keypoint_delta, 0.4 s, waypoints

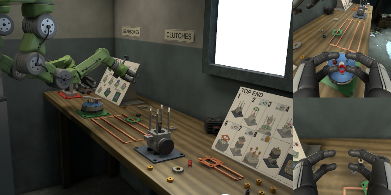R -67 347 1887, 68 59 44, 54 0 -84, 27, tips 19 -22 130, 18 22 130, -18 22 131, -18 -22 130. L -320 411 1876, 64 58 -51, -63 1 -78, 12, tips 19 14 131, 18 -14 131, -18 -14 131, -18 15 131. Base. Camera 548, 0 23 97, 100 -1 0

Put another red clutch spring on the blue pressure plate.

R500500500498501504503501497t500500500i500500500m500500499r500500500 L498502499495499494501499501i500500500m500502498r500497498 B500500500
